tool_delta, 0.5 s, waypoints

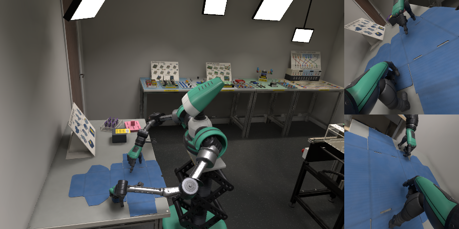R -176 967 1340, 0 100 -1, -44 -1 -90, 71, tips 15 -12 123, 15 103 125, 6 44 75, -10 40 66, -21 39 60. L -223 997 1054, -2 100 6, 41 6 -91, 30, tips 16 -16 107, 16 -78 108, 6 -44 74, -10 -40 66, -21 -39 60. Base. Camera 1845, 3 40 92, 100 -7 0

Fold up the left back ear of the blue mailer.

R499501501500500500501t500500501i500502499m500500500r500500500l500500500 L503479502507501500503t500502500i500499500m500500499r500500500l501500500 B500500500
